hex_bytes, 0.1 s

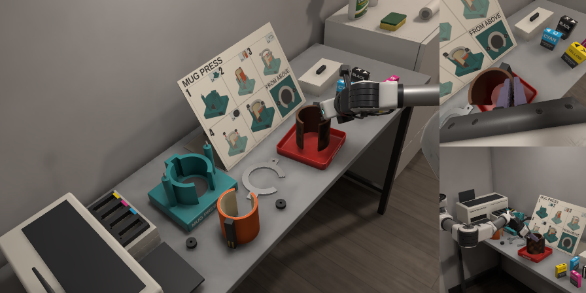R 231 687 885, -17 68 71, 96 -4 27, 7. Base. Camera 816, -8 66 74, 99 12 0

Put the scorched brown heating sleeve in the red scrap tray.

7CA8038397F480C7F2FFF800800800
